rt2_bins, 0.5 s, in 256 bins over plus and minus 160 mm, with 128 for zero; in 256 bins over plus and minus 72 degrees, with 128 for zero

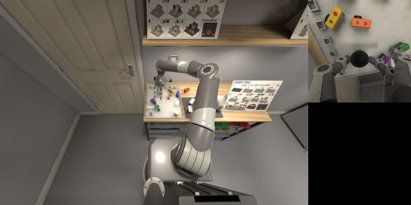R 684 91 95, -7 2 -100, -97 24 7, 49, tips 0 -38 176, 30 95 176, 0 35 178, -30 100 175. Base. Camera 11 156 895, 55 -1 -84, -1 -100 0

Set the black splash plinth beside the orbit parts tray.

0 130 127 119 128 128 128 198 128 128 128 128 128 128 128 128 128 128 128 128 128 128 128
